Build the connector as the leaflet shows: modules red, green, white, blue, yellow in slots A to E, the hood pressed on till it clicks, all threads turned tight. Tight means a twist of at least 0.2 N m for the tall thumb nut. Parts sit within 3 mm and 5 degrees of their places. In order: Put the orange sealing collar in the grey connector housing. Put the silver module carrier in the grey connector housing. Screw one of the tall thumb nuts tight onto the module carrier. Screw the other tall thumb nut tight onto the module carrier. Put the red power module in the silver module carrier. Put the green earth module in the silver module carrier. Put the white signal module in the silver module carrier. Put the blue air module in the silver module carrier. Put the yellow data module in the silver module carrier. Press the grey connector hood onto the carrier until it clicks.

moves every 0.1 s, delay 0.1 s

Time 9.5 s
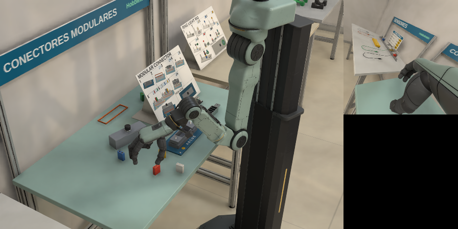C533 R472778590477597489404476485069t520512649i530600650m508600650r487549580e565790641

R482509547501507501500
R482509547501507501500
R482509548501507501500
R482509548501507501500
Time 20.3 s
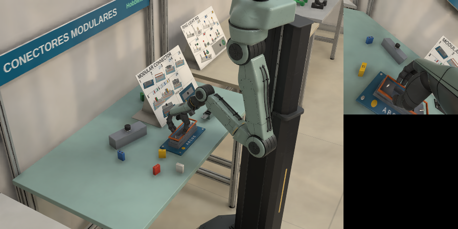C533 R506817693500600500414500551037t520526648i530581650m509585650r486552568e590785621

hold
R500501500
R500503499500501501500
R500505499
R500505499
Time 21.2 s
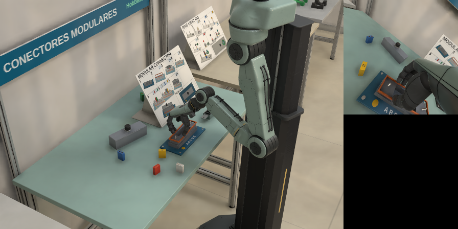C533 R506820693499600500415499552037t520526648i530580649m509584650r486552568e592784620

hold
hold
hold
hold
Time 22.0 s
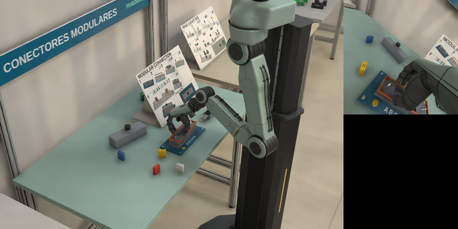C533 R506819693499600500415499552037t520526648i530581649m509584650r486552568e591785620

R500499500t500506499i500495499m500496500
Rt499494502i501502501m500502502r501497512
Rt499497502i501499501m500500502
Rt499499502i500498501m500497501
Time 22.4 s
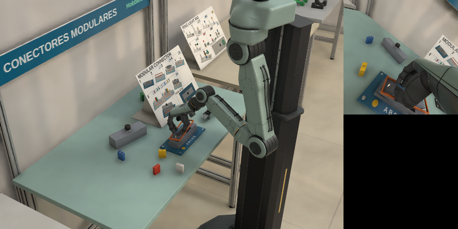C533 R506818693499600500415499552022t520536647i530577649m508578649r486550571e591785621

Rt500503500i500496500
Rt500505500i500495500m500495500
Rt500505500i500495500m500495500
Ri500495500m500495500
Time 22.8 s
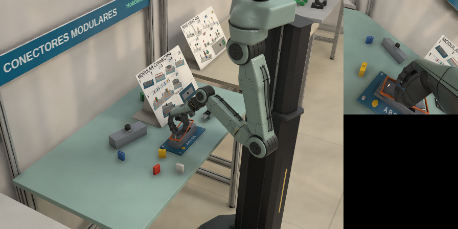C533 R506818693499600500415499552019t520536648i531574650m508574650r487549579e591785621

Rt500504500i500495500m500495500
Rt500504500i500495500m500495500
Rt499504500i500495500m500495500
Rt499504500i500495500m500495500
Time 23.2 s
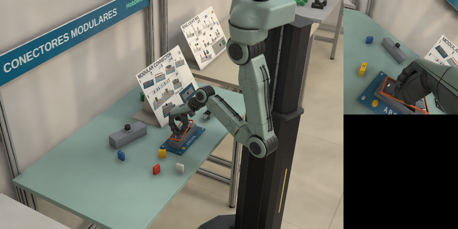C533 R506818693499600500415499552007t520541649i531568650m508568650r487549580e591785621

Rt500504500i500495500m500496500
R500499501500499499500t500499500i500505500m500505500
R500498502498494498500t500494500i500512501m500510500
R499497504497491496500t500490500i500516501m500513500
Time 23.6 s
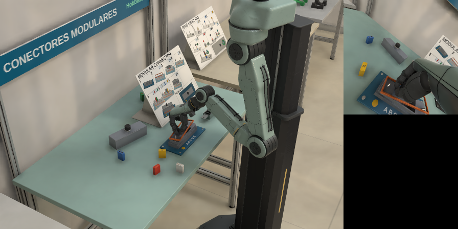C533 R506818693499600500414500552000t519545649i531564650m508564650r487549580e591785621

R499497505497490495500t500489500i500512500m500512500
R499497504497491496500t500489500i500509499m500511500
Rt500489500i500509499m500511500
R500499500499499499500t500489500i500510500m500511500
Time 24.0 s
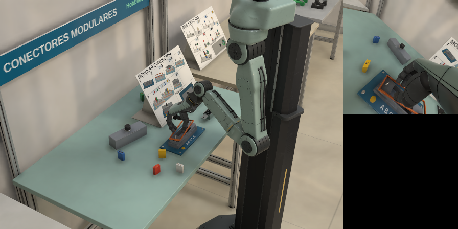C533 R506817694506600496408507539029t519532649i531581650m508580650r487549580e584787627

R501500499t500489500i500511500m500511500
Rt500489500i500511500m500510500
Rt500489500i500511500m500510500
Rt500492500m500507500
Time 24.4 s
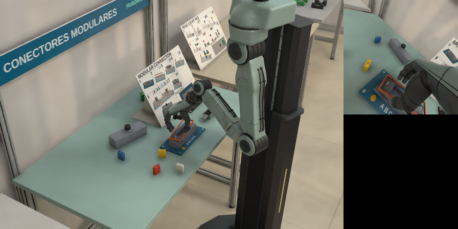C533 R506817694507600495408508538057t519519649i531594650m508595650r487549580e583788628

hold
hold
hold
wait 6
R500506500
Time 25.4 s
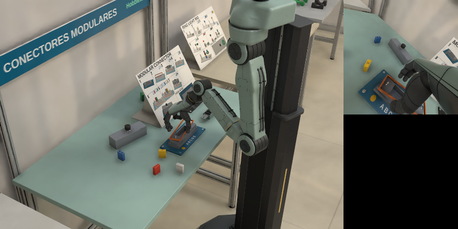C533 R506817694507600495408508538071t519511649i531601650m508601650r487549580e583788628

R501511500499500499500
R501513499
R501511499
R501507500
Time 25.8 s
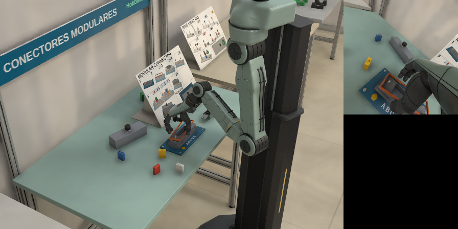C533 R507821694507600494408509538071t519511649i531601650m508601650r487549580e583787627

R500502500
hold
R500500500
Rt500504500i500499500m500498500
Rt500507500i500496500m500495500
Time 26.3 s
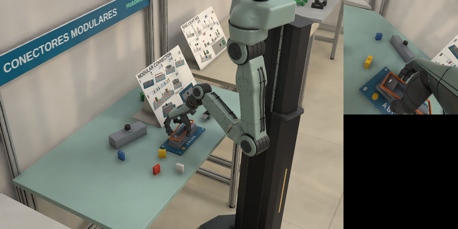C533 R507823694507600494408509538071t519511649i531601650m508601650r487549580e584787626

hold
Rt500504500i500495500m500495500
Rt500503500i500495500m500495500
Rt500503500i500495500m500495500
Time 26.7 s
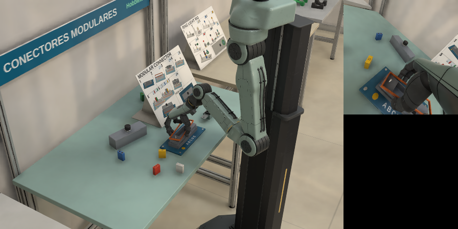C533 R507823694507600494408509538059t519518649i531596650m508595650r487549580e584787626

Rt500503500i500494500m500495500
Rt500499500i500494500m499500500
Rt500502500i500499500m500499500
Rt501509499i499498499m500497499r500500498
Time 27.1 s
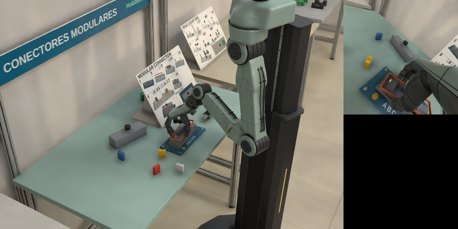C533 R507823694507600494408509538055t519517649i531591650m508592650r487549580e584787626

Rt501514498i499496499m500494498r500500496
Rt501514498i499494499
Ri499493499m500493498r500500497
Rm500493499r500500497
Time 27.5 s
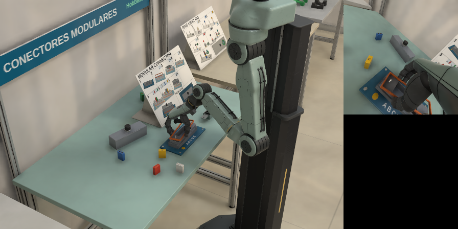C533 R507823694507600494408509538053t520520649i531592650m508592649r487549576e584787626

Rr500500497
Ri500493499r500500497
Rr500501497
R500499500
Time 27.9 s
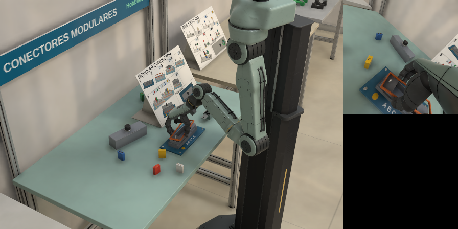C533 R507823694507600494408509538053t520520649i531592650m508592650r487549572e584787626

R500497499502502502500r500501497
R501495498505504504500
R501496496505506504500
R501499496503507502500r499502499
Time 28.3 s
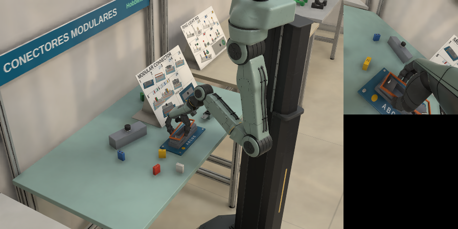C533 R507821694504600498409504542053t520520649i531591650m508592650r487550569e586786624

R501501497502507501500
R500501498501507502500
hold
R500500499
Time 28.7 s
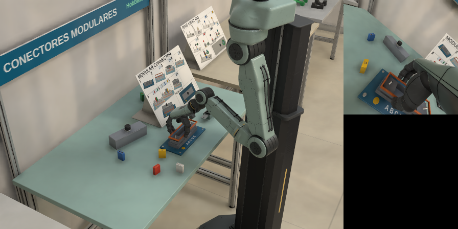C533 R507821693501600500414501552053t520520649i531591650m508592650r486552568e592784620

hold
hold
hold
R500502500501500499500
R500505499502500498500
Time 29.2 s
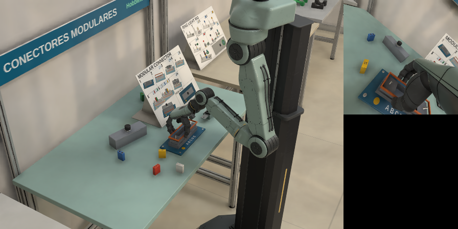C533 R507821693501600500414500551053t520520649i531591650m508592650r486552568e592784620

R500506499
R500505500
R500505500
R500506500
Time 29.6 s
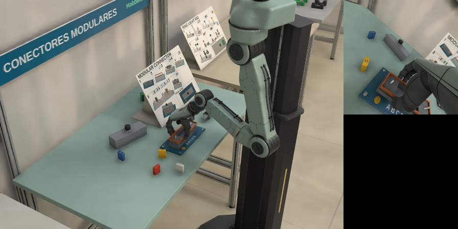C533 R507824693503600502414501552053t520520649i531591650m508592650r486552568e593784621

R500506500
R500505500
R500505500
R500504500
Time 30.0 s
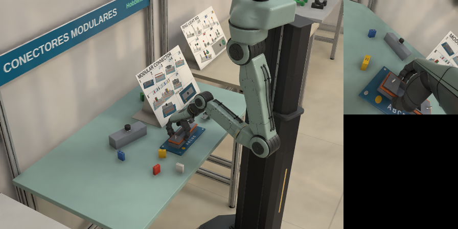C533 R507826693503600502414501551053t520520649i531591650m508591650r486552568e594784620

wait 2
Rt500511499i499494500m500494499
R500501499t500505500i500498500m500498500
R500502500t500499500i500500499m500501500
R500502500i500501500
R500498500t500499500i500501500m500501500
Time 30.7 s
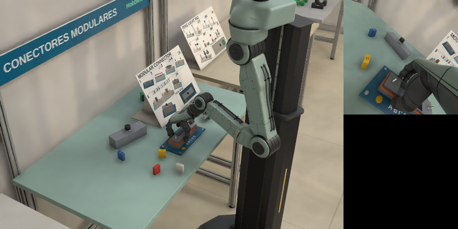C533 R507827693502600502414501552054t519519649i531592650m508592650r486552568e594784620

R500493500i500501500m500501500
R500489500t500498500i500502500m500502500
R500486500t500496500i500503500m500503500
R500482500t500497500i500503500m500503500r500499501
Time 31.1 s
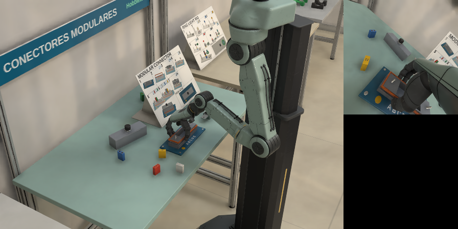C533 R507825693502600502414501552057t519517649i531594650m508594650r486552568e594784620

R500477500500500501500t500499500r500498505
R501471502502500503500r500499506
R502467504504500506500r501499507
R504474509506500509500r501499506
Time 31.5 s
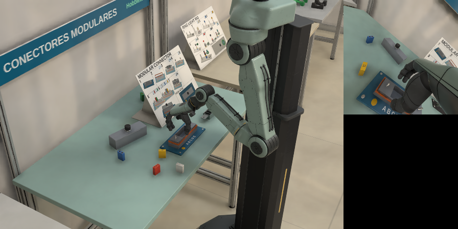C533 R507814693500600504414498552063t519515649i531597650m508597650r486550572e592784621

R505483516508499511500r500498505
R507489525508500509500r500499503
R508492531507501506500
R506496528505501504500
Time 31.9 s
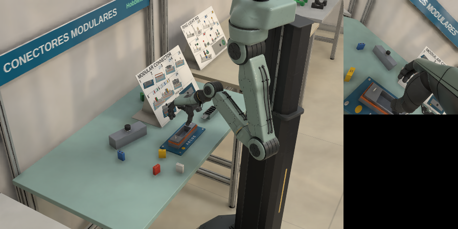C533 R509805700486598514416481550063t519515649i531597650m508597650r486548579e590783614

R504499520503501502500
R503501510
hold
R500500500
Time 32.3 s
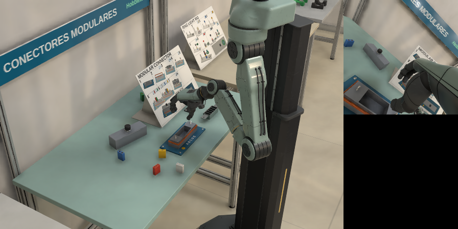C533 R510804710482597519417475550063t519515649i531597650m508597650r487549579e584784615

hold
hold
B493500500
B481500500
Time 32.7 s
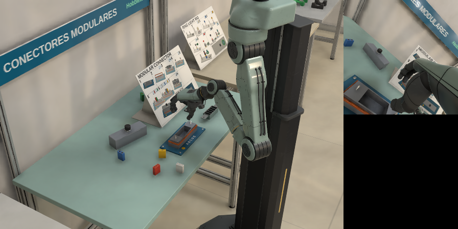C533 R510804710482597519417475550063t519515649i531597650m508597650r487549579e584784615

B468500500
B458500500
B451500499
B448500499
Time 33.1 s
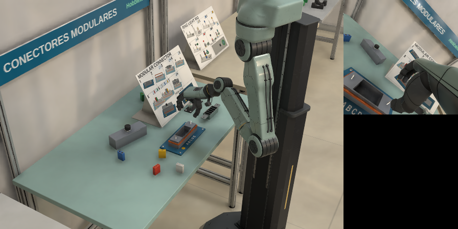C533 R521804717483597519417475550063t519515649i531597650m508597650r487549579e594784622

B449500499
B452500500
B459500500
B470500500
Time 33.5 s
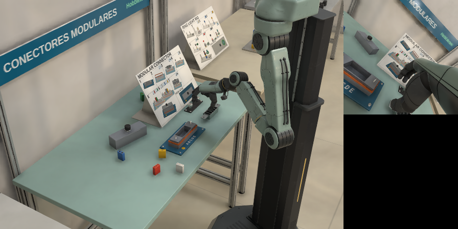C533 R539804730482597519417475550063t519515649i531597650m508597650r487549579e613784635

B482500500
hold
hold
hold
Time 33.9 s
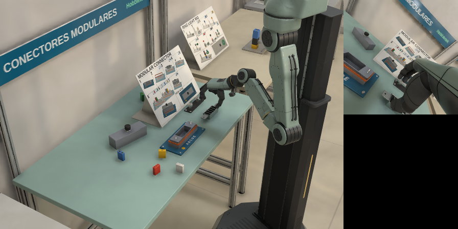C533 R547804735482597519417475550063t519515649i531597650m508597650r487549579e620784640

hold
hold
R503505510498501499500
R503510519497501497500
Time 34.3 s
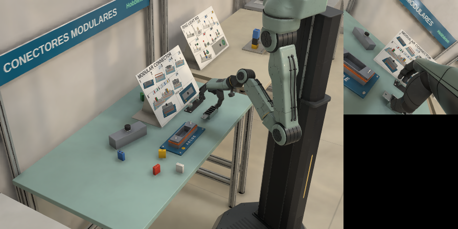C533 R547804735482597519417475550063t519515649i531597650m508597650r487549579e620784640

R504515529494501494500
R506517535492502492500
R506515534491502492500
R505512528490502492500
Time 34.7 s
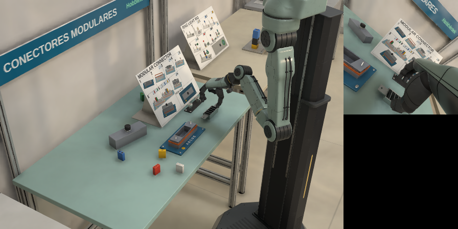C533 R549811746490599511417486553063t519515649i531597650m508597650r487549579e612788653

R503513518493502494500
R501513509496501496500
R500508502
R500502500
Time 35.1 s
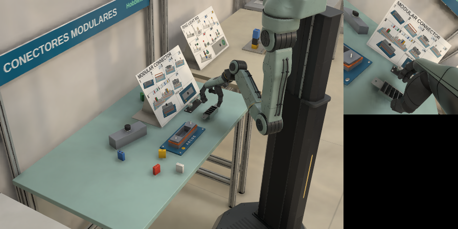C533 R551817754499600500417500556063t519515649i531597650m508597650r487549579e607790666

hold
hold
R500509500t500504500i500496500m500496500
R500517499t500505500i500495500m500495500
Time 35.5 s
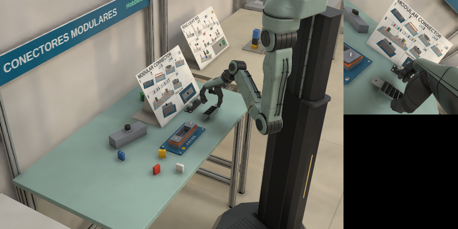C533 R551817754500600500417500556063t519515649i531597650m508597650r487549579e607790666

R500520499t500505500i500495500m500494500
R500519499t500504500i500495500m500494500
R501516499501501500500t500504500i500495500m500494500
R501512500t500504500i500495500m500494500
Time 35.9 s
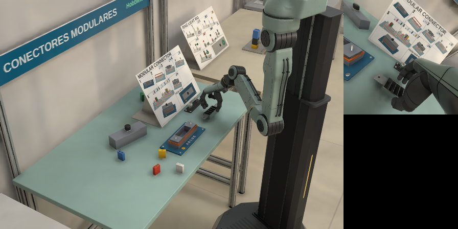C533 R551825754500600500417500556051t519520649i531591650m508590650r487549579e608790664

R500506500t500504500i500495500m500499500
Rt500504500i500495500
Rt500504500i500499500
Rt500505500i500501500
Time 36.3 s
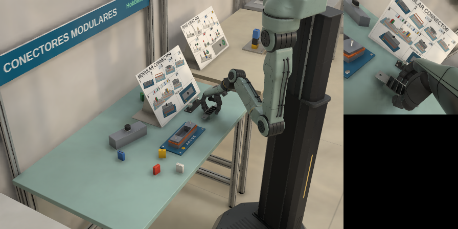C533 R551829754500600500418500557042t520525649i531585650m508587650r487549579e608790662

Rt500505500
R500500500t500504499i499497500m500497499
Rt501511497i499493499m500493498r500500498
Rt501518495i499489498m499490497r500500496
Rt502521495i499489498m499490497
Ri499489497r500500497
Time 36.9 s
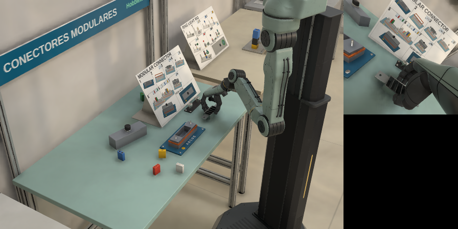C533 R551829754500600500418500557036t520529648i531584650m508585649r487549577e608790662

R500498500r500500497
R500487499m500490497r500500497
R498473497501500501500r500501497
R494461491503500504500t502521494r500501497
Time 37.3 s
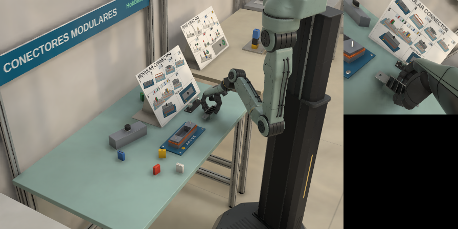C533 R551827754500600500418500557035t520529648i531584650m508584649r487549573e608790662

R491456483505500507500
R486458475508499509500r500501497
R481465468508499510500
R477475463506499508500
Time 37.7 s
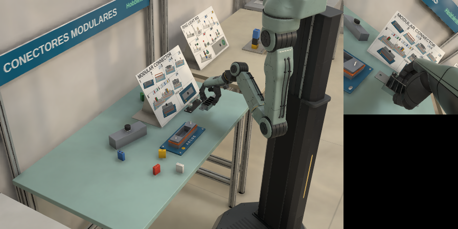C533 R546809747491599509418487556035t520530648i531584650m508584649r487550570e611789657

R474482462504499506500r500501499
R474489464501499504500
R476495467
R477499469499498501500
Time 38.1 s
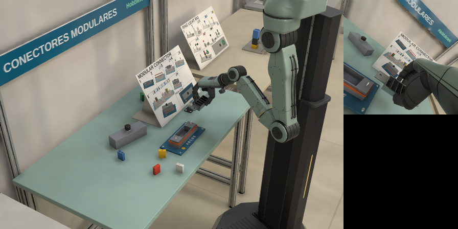C533 R535801731482597515419476554035t520530648i531584650m508584649r487551568e622786649

R477500470498498499500
R478502470496498498500
R476502470495498495500
R474501469494498492500
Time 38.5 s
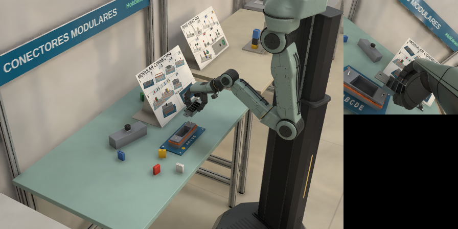C533 R525801718483598512418479553035t520530648i531584650m508584649r487551568e627786655

R474505470493498491500
R477518473492499490500
R483527480494499492500
R491526490497499496500
